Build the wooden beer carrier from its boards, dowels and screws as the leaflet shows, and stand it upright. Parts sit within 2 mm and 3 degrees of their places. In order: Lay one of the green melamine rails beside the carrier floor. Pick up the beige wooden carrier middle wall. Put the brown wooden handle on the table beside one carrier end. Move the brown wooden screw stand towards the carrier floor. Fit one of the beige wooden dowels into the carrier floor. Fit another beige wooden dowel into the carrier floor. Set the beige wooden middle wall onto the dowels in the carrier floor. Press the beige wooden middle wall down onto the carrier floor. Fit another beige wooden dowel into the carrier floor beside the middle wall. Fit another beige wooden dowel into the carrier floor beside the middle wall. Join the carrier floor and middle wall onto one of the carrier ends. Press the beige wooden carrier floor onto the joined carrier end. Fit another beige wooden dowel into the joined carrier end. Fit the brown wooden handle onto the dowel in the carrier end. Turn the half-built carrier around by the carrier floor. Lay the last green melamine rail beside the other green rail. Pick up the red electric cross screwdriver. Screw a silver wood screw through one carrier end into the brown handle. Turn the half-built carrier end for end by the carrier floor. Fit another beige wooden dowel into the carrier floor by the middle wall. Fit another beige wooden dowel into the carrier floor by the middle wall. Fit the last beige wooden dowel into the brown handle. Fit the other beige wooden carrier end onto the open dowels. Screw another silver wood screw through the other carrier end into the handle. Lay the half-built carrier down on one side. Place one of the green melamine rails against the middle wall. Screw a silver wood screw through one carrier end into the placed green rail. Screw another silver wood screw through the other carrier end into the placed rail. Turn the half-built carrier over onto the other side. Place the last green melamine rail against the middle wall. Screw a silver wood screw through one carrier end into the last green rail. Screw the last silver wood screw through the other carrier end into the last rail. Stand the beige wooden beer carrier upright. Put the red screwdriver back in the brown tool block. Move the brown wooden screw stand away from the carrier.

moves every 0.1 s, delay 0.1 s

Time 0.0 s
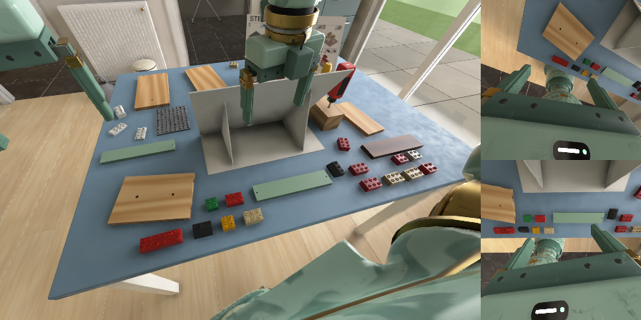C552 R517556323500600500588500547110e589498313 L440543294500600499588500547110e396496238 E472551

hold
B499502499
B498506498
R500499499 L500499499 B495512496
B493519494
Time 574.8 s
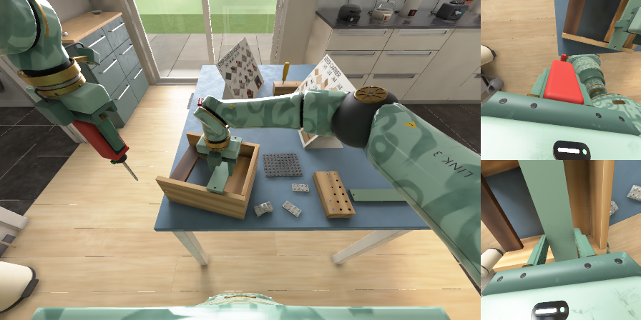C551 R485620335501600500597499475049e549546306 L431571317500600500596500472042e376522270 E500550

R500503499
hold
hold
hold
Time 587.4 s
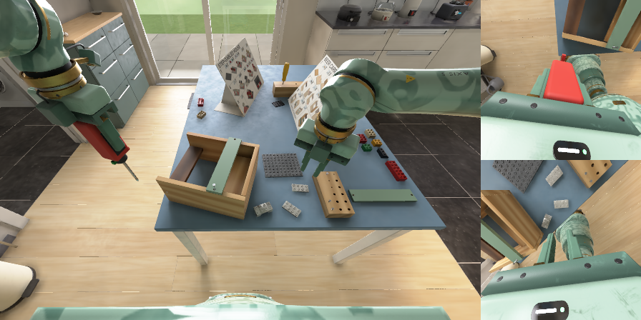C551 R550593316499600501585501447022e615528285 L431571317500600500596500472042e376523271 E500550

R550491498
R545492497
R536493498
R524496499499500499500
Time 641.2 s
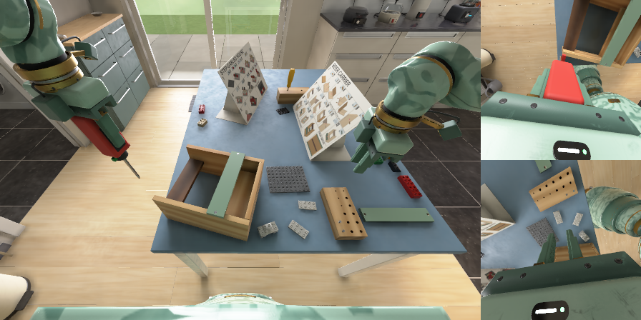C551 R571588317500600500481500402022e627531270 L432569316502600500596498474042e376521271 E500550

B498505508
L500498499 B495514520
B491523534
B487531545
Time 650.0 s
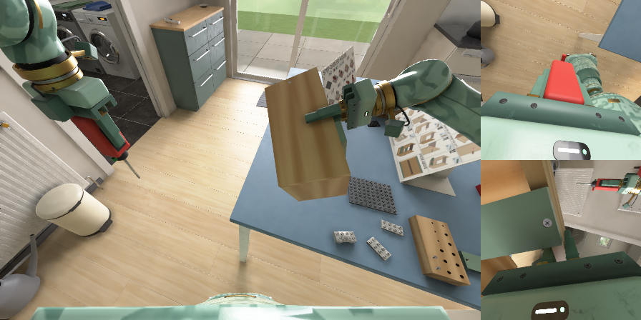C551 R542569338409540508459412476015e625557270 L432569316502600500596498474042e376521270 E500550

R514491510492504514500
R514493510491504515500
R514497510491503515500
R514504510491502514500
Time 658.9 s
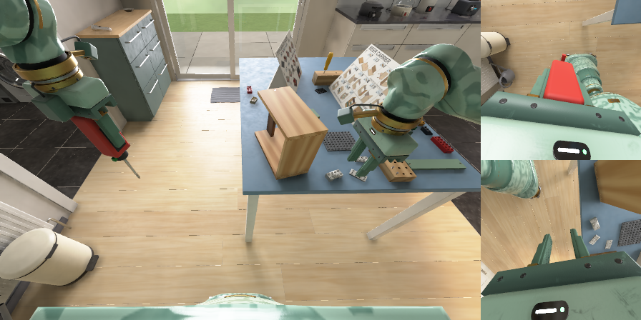C551 R571589316500600500494500600037e627542271 L432569316502600500596498474042e375521270 E500550

B501517481
B501521476
B501526471
B501530466
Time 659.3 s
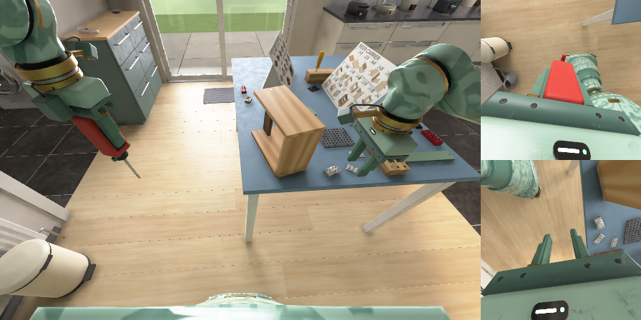C551 R571589316500600500494500600037e628542272 L432568316502600500596498474042e376521269 E500550

B501534461
B501537458
B502541454
B502544450
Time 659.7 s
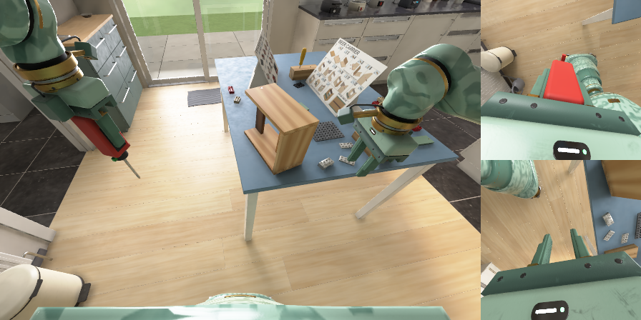C551 R571589317500600500494500600037e628542273 L432568316502600500596498474042e377521269 E500550

B502548446
B503551443
B503553440
B503556437
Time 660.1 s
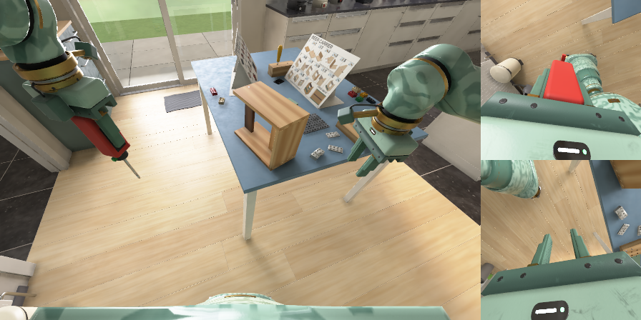C551 R571589317500600500494500600037e627542271 L432568316502600500596498474042e376521271 E500550

B503558434
B504559433
B504561431
B504563429
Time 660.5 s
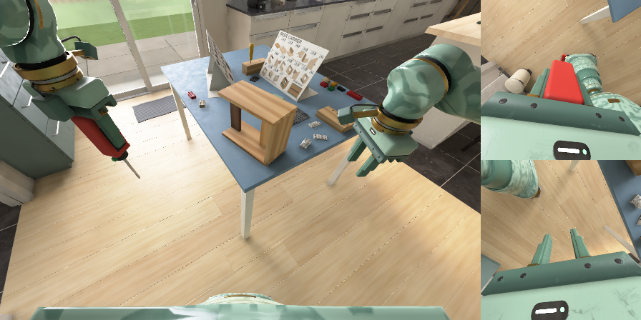C551 R571589317500600500494500600037e629542275 L432568316502600500596498474042e378521268 E500550

B504563429
B504564428
B504564427
B504564427
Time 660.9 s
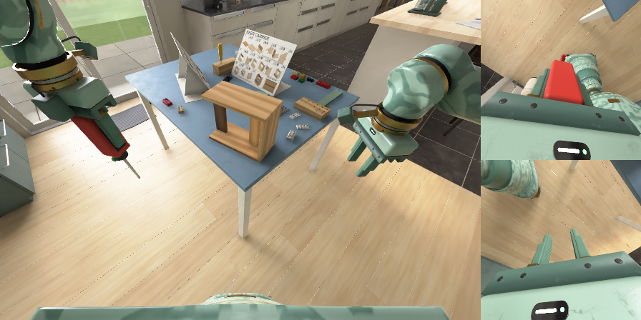C551 R571589317500600500494500600037e627542271 L432568316502600500596498474042e376521271 E500550

B504564428
B504564428
B504563430
B504562430
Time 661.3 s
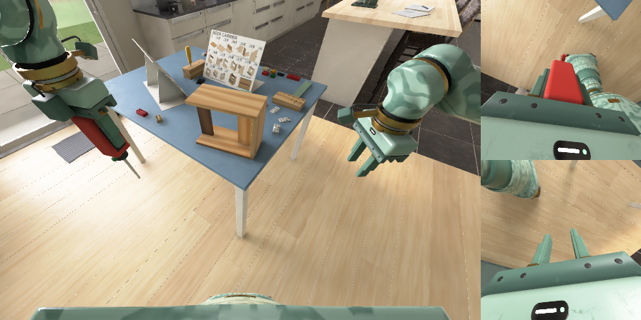C551 R571589317500600500494500600037e627542271 L432568316502600500596498474042e376521271 E500550

B504560432
B504558435
B503556436
B503554439
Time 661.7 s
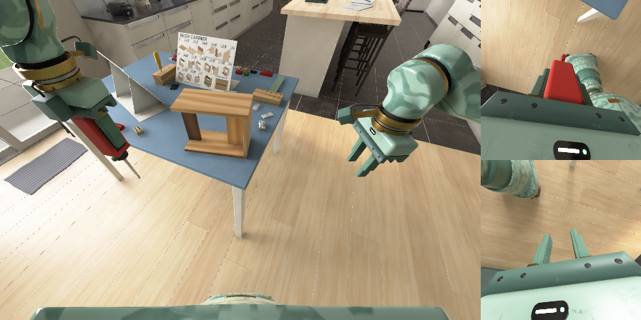C551 R571589317500600500494500600037e627542271 L432569316502600500596498474042e376521271 E500550

B503552442
B503548445
B502545449
B501542453
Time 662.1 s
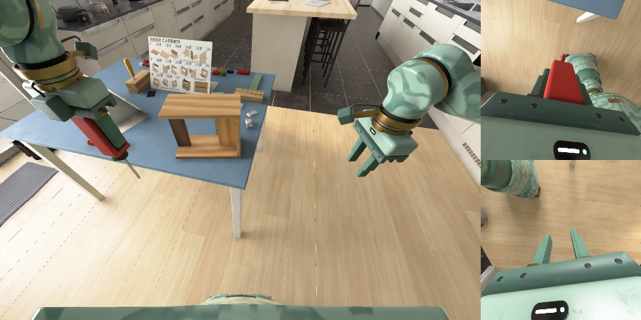C551 R571589317500600500494500600037e629542273 L432569316502600500596498474042e378521268 E500550

B501539456
B502535460
B501531465
B501527469
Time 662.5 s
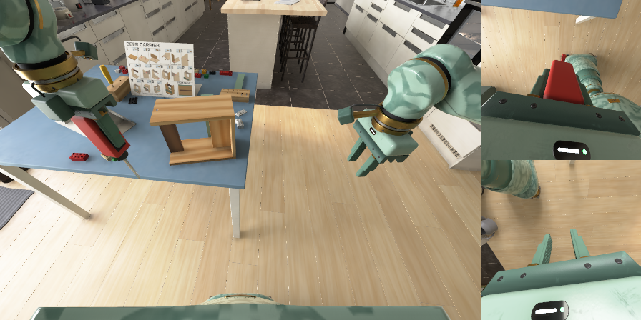C551 R571589316500600500494500600037e628542271 L432569316502600500596498474042e376521270 E500550

B501523474
B500519479
B500515484
B500510489
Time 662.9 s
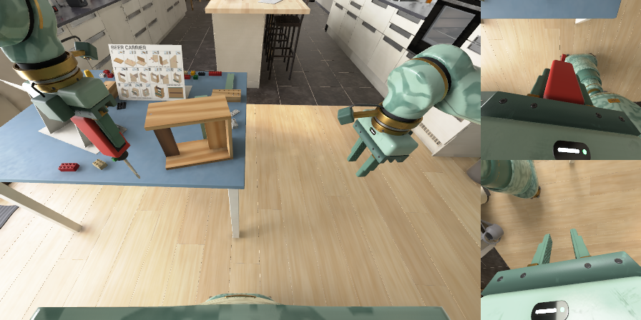C551 R571589317500600500494500600037e628542271 L432569316502600500596498474042e376521271 E500550

B500506494
B500504497
B501507496
B503514493
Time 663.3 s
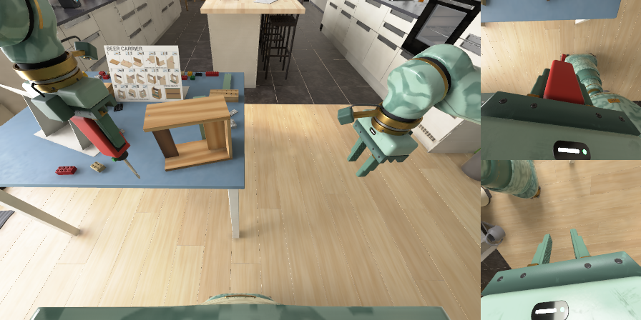C551 R571589317500600500494500600037e627542271 L432568316502600500596498474042e376521270 E500550

B505523489
B506532485
B507539482
B509546479
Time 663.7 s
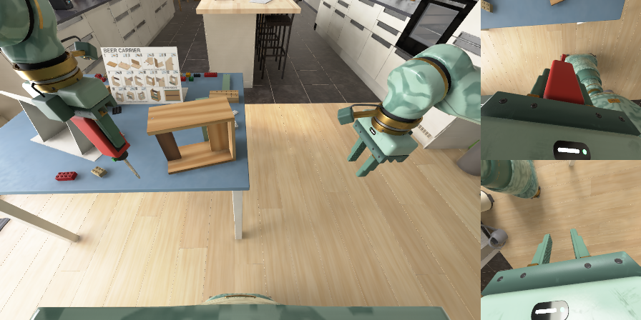C551 R571589317500600500494500600037e629542271 L432568316502600500596498474042e377521269 E500550

B510552475
B512558472
B513561471
B513564470
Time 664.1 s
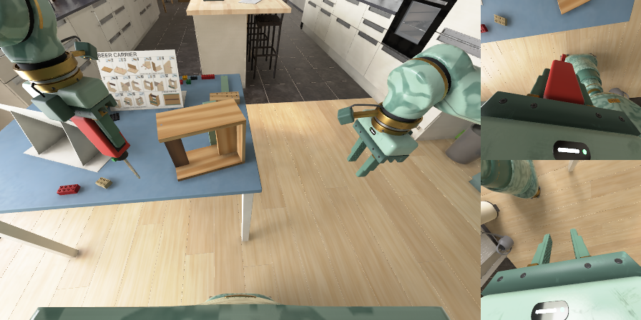C551 R571589317500600500494500600037e627542271 L432569316502600500596498474042e376521271 E500550

B513566469
B514567468
B514566469
B513565469
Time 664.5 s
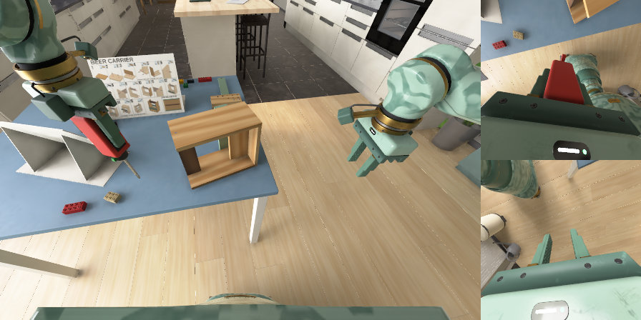C551 R571589317500600500494500600037e627542271 L432569316502600500596498474042e376521271 E500550

B512562471
B512558473
B511554475
B509548477
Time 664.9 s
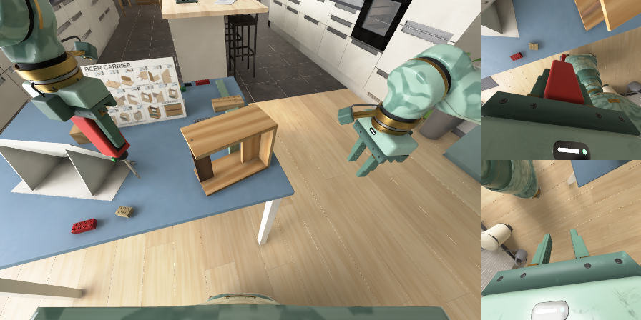C551 R571589317500600500494500600037e628542271 L432569316502600500596498474042e376521271 E500550

B508540481
B507533485
B505525488
B503516492
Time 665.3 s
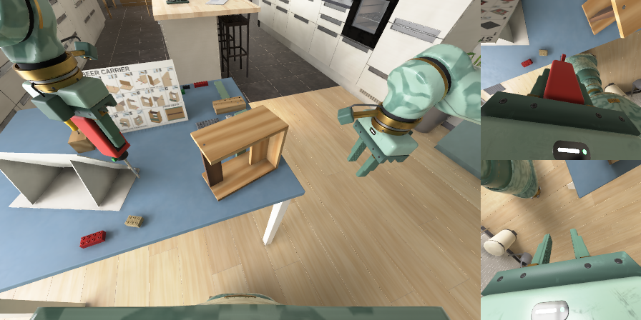C551 R571589316500600500494500600037e628542271 L432569316502600500596498474042e376521270 E500550

B501508497
hold
hold
hold
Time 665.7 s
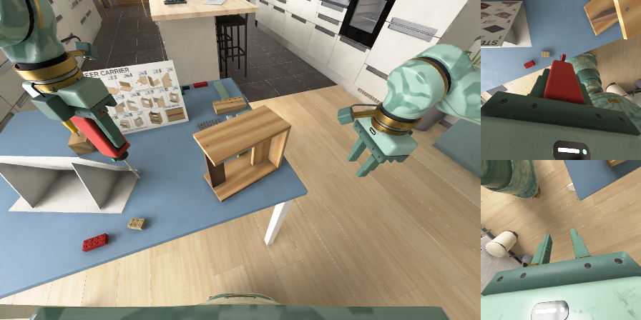C551 R571589317500600500494500600037e627542271 L432568316502600500596498474042e376521271 E500550

hold
hold
hold
hold
